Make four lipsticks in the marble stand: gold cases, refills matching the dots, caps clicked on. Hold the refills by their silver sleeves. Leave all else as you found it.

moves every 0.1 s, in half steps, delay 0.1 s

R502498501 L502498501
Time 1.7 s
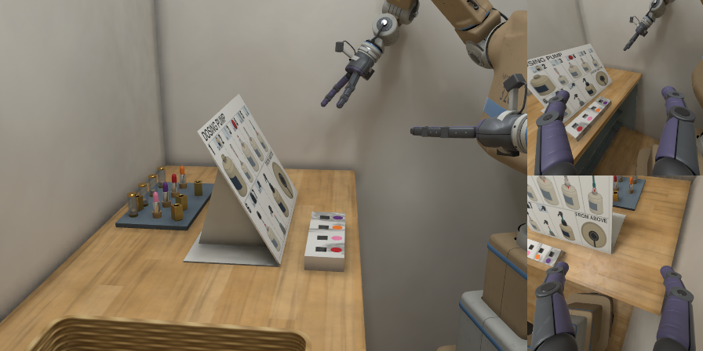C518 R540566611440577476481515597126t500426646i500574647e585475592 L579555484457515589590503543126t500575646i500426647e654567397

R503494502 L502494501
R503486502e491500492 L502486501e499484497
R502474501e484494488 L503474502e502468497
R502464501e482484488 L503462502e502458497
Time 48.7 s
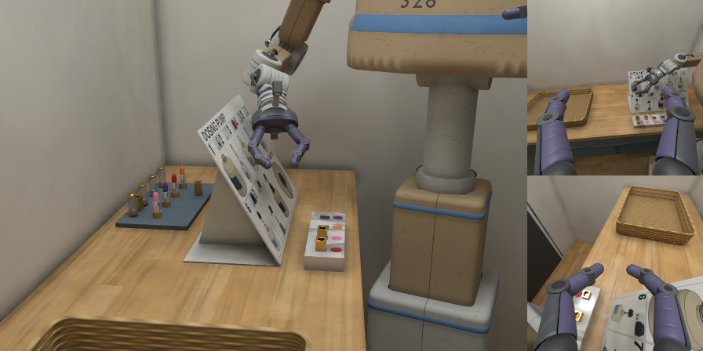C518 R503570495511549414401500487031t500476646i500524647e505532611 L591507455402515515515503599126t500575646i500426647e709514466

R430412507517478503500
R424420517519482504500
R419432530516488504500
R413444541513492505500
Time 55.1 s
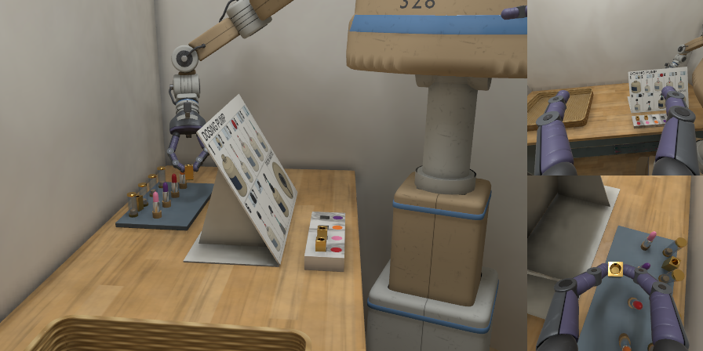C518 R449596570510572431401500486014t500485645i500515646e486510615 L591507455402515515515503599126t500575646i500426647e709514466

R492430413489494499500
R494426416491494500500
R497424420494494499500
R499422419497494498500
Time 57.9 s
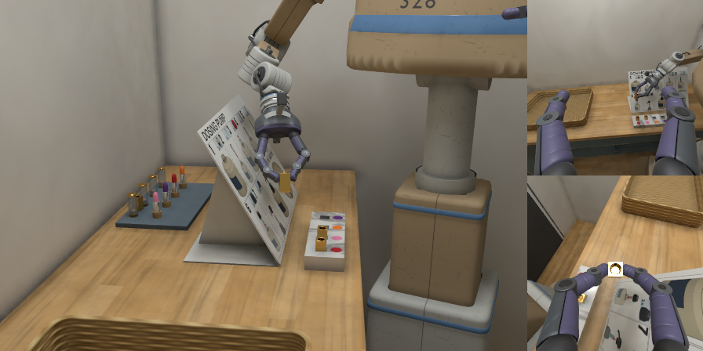C518 R508582500509565425401500488014t500485645i500515646e501531609 L591507455402515515515503599126t500575646i500426647e709514466

R563558567518522501500
R561554566518520501500
R556552563516518500500
R543546549512516500500
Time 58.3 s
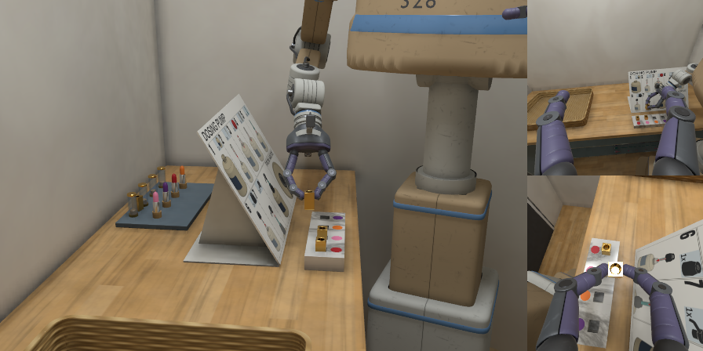C518 R521595514498574433400500504014t500485645i500515646e530531617 L592507455402515515515503599126t500575646i500426647e709514465

R529540534509512500500
R516532520
R506522510
R501510503
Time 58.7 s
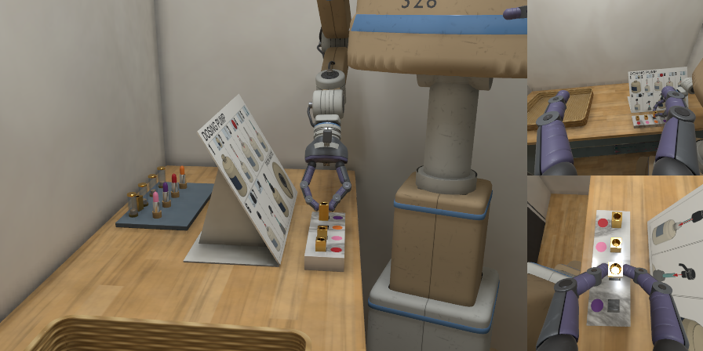C518 R528604522492579439401500512014t500485645i500515646e544529618 L592507455402515515515503599126t500575646i500426647e709514466

hold
hold
R499498502
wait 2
R496498503
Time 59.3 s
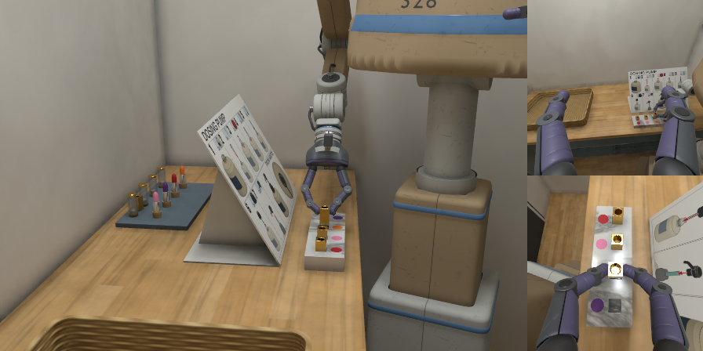C518 R529606522493579439401500512014t500485645i500515646e545529617 L592507455402515515515503599126t500575646i500426647e709514466

R495500504
hold
hold
hold
R500498500500502500500
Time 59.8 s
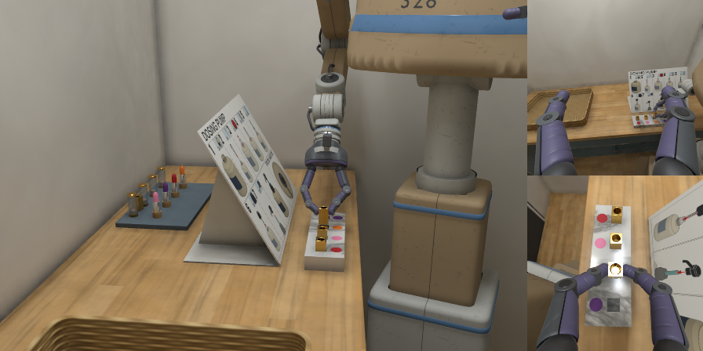C518 R528606522493579439401500512014t500485645i500515646e544529618 L592507455402515515515503599126t500575646i500426647e709514466

R500500500
R500504500500502500500
R499506502500502500500
R499508502
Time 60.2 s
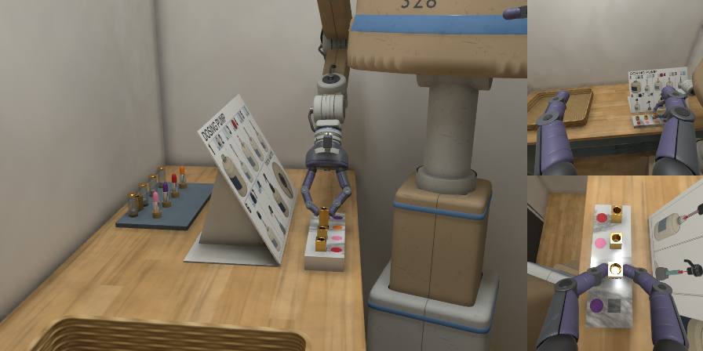C518 R528607522492579439401500513014t500485645i500515646e545529617 L592507455402515515515503599126t500575646i500426647e709514466

R499510502
R499510502
R497508501
R497508501
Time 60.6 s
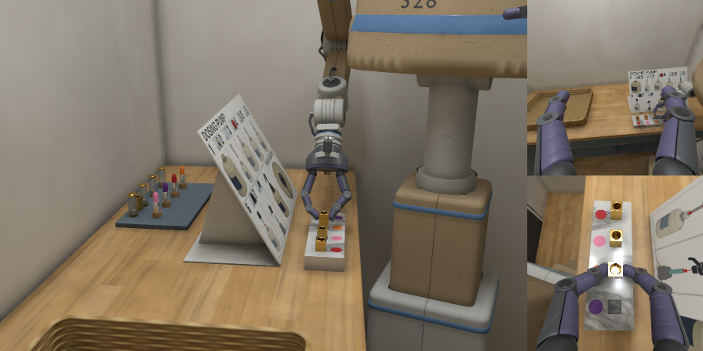C518 R528609522491579439401500514014t500485645i500515646e545530616 L592507455402515515515503599126t500575646i500426647e709514466

R499508502
R499508502
R499508502
R499508502
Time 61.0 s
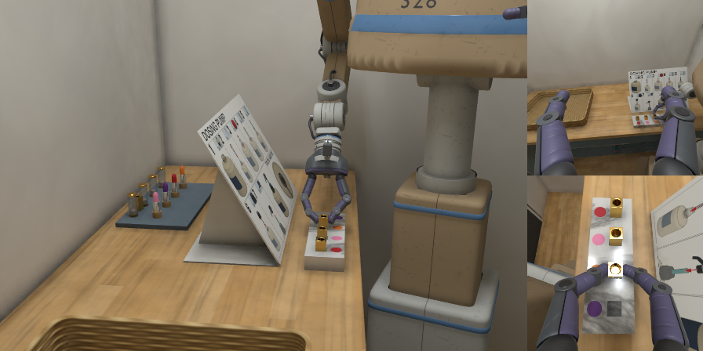C518 R528611522491579439401500514014t500485645i500515646e545531616 L592507455402515515515503599126t500575646i500426647e709514466

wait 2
Rt500516493i500476489
R499498502t500506498i500490497
Rt500499500i500501500
Rt500497500i500503500
Rt500495500i500504500
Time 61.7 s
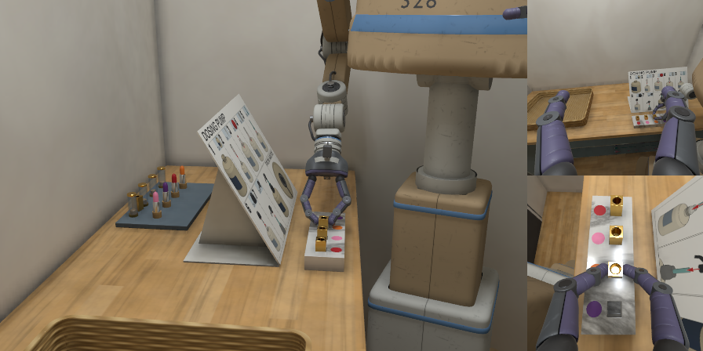C518 R528612522491579439401500514017t500484646i500517646e545531615 L592507455402515515515503599126t500575646i500426647e709514466

R499496502t500493500i500506500
R497484501i500506500
R497470498i500504500
R484452487496494500500
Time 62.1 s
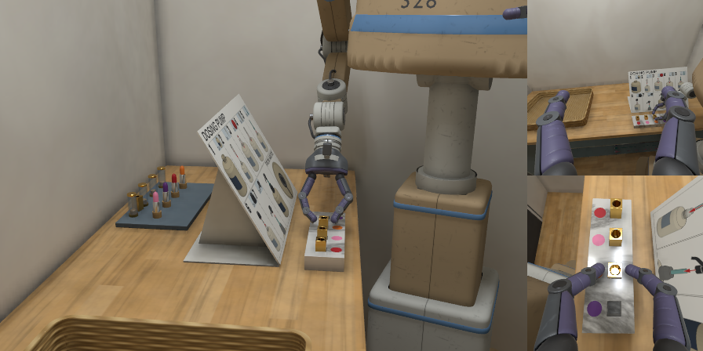C518 R528610522491579439401500514029t500477646i500523646e545531616 L592507455402515515515503599126t500575646i500426647e709514466

R468436471490490501500
R454430456486486501500
R444428444481482501500
R439430441479478500500
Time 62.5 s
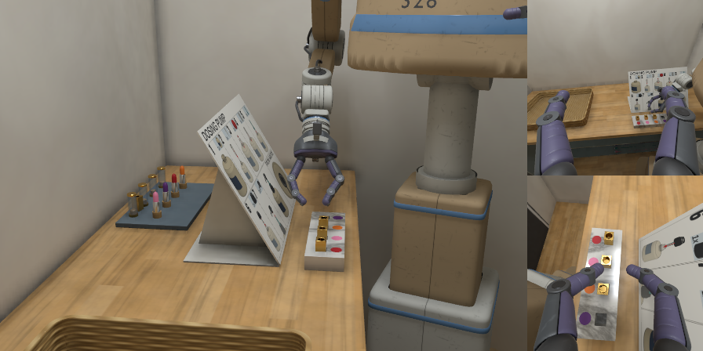C518 R521597515496574433400500506031t500476646i500524646e536531617 L592507455402515515515503599126t500575646i500426647e709514466

R437428440480478498500
R439422445480478498500
R443418450482480499500
R447412456483482497500
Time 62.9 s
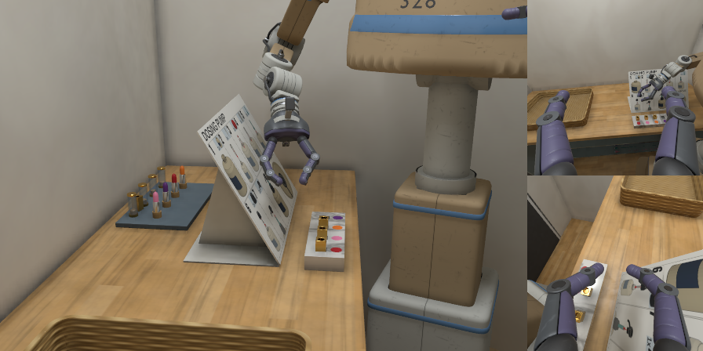C518 R508581502507564423400500490031t500476646i500524646e508531613 L591507455402515515515503599126t500575646i500426647e709514466

R448410466486484497500
R445408476490484497500
R440406485492488498500
R431412496494492499500
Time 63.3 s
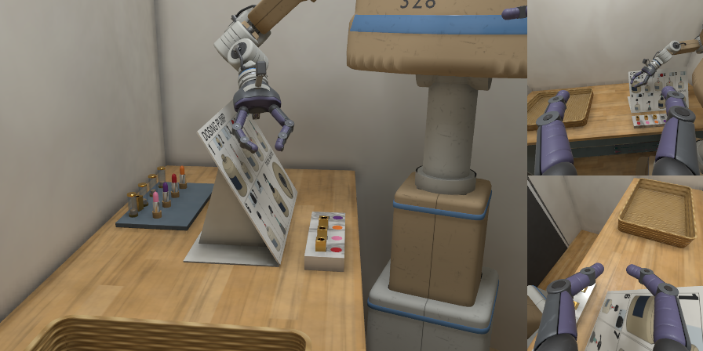C518 R497562495518557420402500478031t500476646i500524646e486520607 L591507455402515515515503599126t500575646i500426647e709514466

R425420506
R417438518502502501500
R406452525504506500500
R401470534506510501500
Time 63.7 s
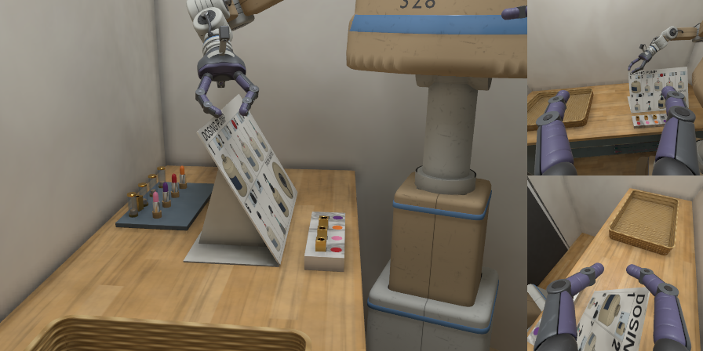C518 R480547497519556420403500477031t500476646i500524646e476507607 L591507455402515515515503599126t500575646i500426647e709514466

R400486540510514503500
R401500546511516504500
R404514549512516502500
R410530555512518502500e502502501
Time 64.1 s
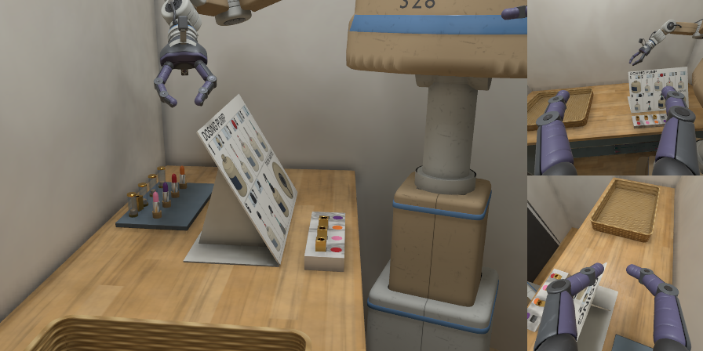C518 R459545505511562422401500486031t500476646i500524646e476503608 L591507455402515515515503599126t500575646i500426647e709514466

R417544559512520502500
R429556561512518502500
R439564564515518502500
R448568565515518502500
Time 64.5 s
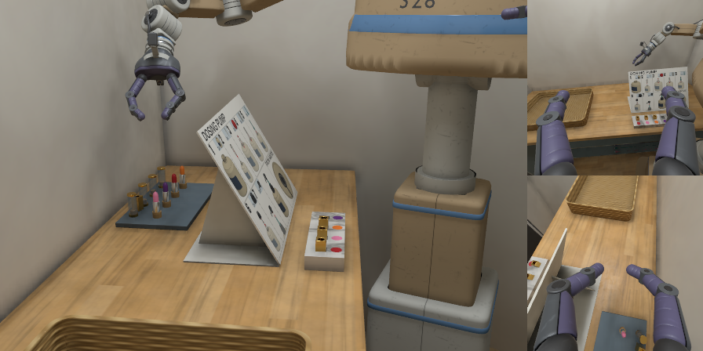C518 R442555517502568427400501498031t500476646i500524646e476503609 L591507455402515515515503599126t500575646i500426647e709514466

R455572564513518501500
R458574566513518501500
R461576570513518501500
R468572569514518499500
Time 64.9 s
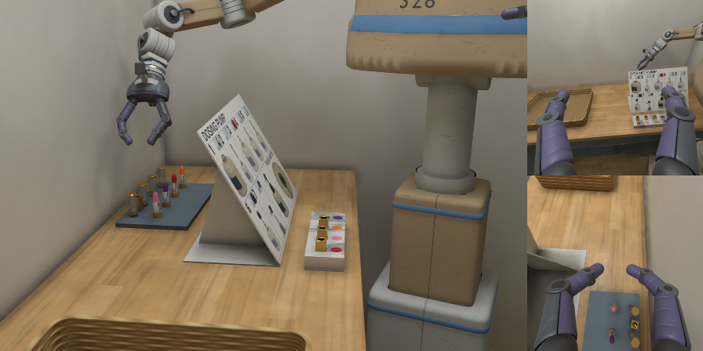C518 R431571531493575434401501511031t500476646i500524646e478505610 L591507455402515515515503599126t500575646i500426647e709514466

R471574573517518498500e501502498
R471570573517518498500e497502494
R472570574517520498500e496508491
R476566567515518497500
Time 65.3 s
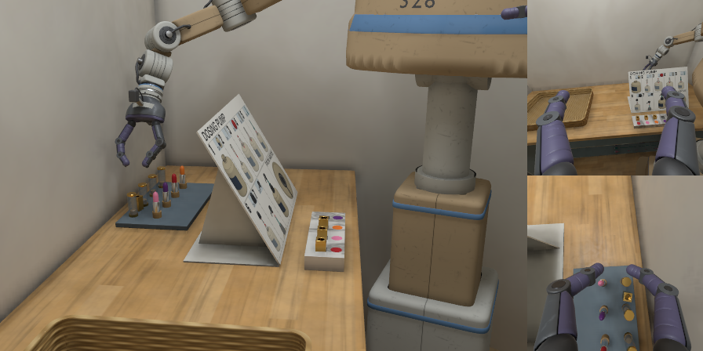C518 R424588546487582444403501524031t500476646i500524646e478506609 L591507455402515515515503599126t500575646i500426647e709514466

R481566563514516496500
R485560547510512499500
R491552532509508500500
R497536517
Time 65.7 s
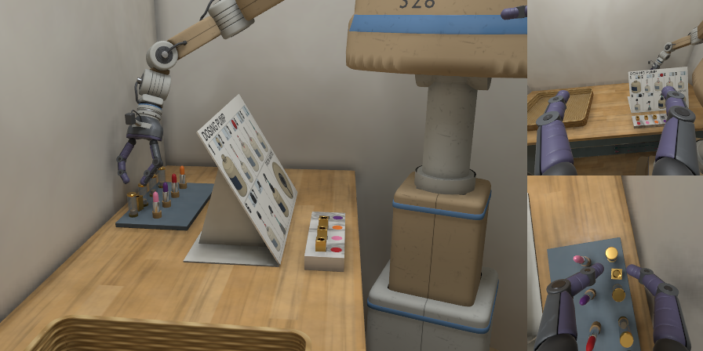C518 R420602558484587453406501533031t500476646i500524646e476510605 L591507455402515515515503599126t500575646i500426647e709514466

R501522507502502501500
R501510503
hold
hold
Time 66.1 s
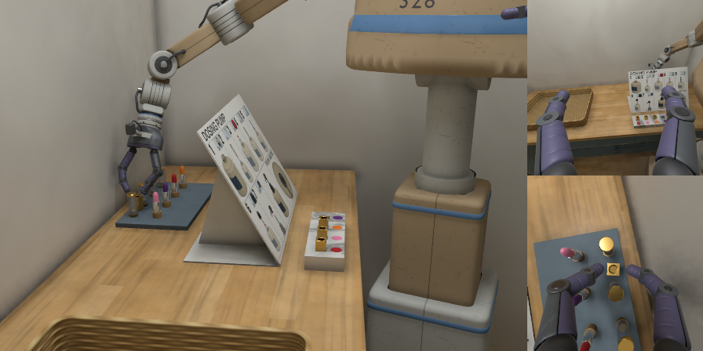C518 R419607560483587454406500535031t500476646i500524646e476513601 L591507455402515515515503599126t500575646i500426647e709514466

hold
hold
R504496500
R507494499
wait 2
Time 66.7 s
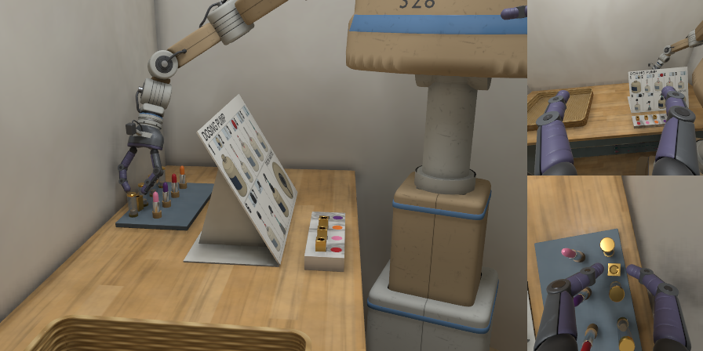C518 R419606559483587454406500535031t500476646i500524646e476513602 L591507455402515515515503599126t500575646i500426647e709514466

hold
R503504502
R504512500
R504518500
R503520502500498500500
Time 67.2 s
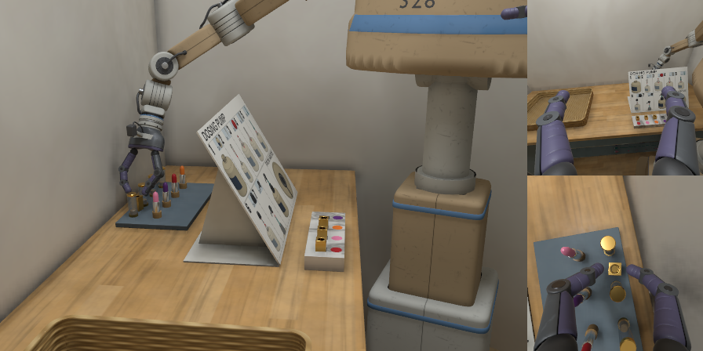C518 R420608559483587454406500535031t500476646i500524646e476514601 L591507455402515515515503599126t500575646i500426647e709514466

R503514502
R502508501
R502502501
hold
